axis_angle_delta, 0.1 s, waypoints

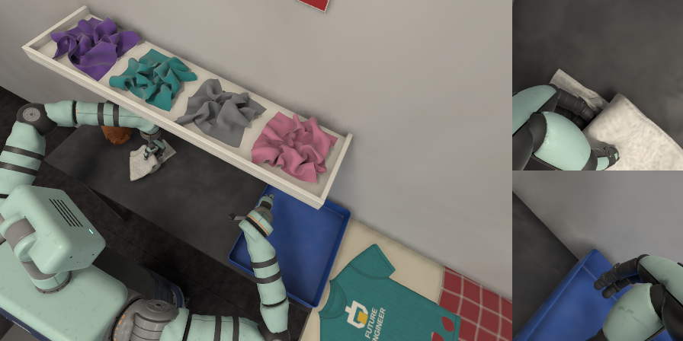R 557 -339 906, 9 1 -100, 100 0 9, 68, tips 12 -1 105, 18 79 105, 3 79 105. L 553 126 843, -62 30 -73, -65 32 69, 14, tips 13 -28 104, 17 -56 103, 4 -54 105. Base. Camera 238 -366 1776, 45 11 -89, 45 -88 12

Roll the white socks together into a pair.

right position: 0.0 0.0 0.1; rotation: -0.92 -0.37 -0.08 0.1; thumb: 0.0 0.0 0.0; index: 0.0 0.0 0.0; middle: 0.0 0.0 0.0
left position: -0.4 0.3 1.3; rotation: -0.43 -0.90 -0.06 8.7; gripper: 2.8; thumb: 0.0 1.2 0.0; index: 0.1 -0.5 0.2; middle: 0.0 -0.9 0.0
base: -0.1 0.1 0.0
